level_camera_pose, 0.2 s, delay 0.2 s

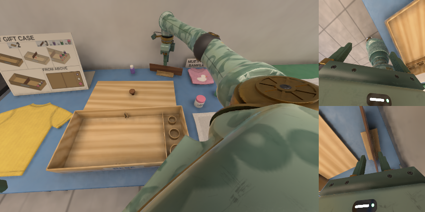R 44 394 668, 1 100 -1, 27 0 96, 36. L -343 257 -34, -1 100 0, 67 0 74, 110. Base. Head -48 52. Camera 490, 0 79 61, 100 0 0
R511599417501600499527500596036 L414564242499600500567500574110 B500500500 E500500

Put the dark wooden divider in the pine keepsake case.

R511607417501600499527500596033 E501500
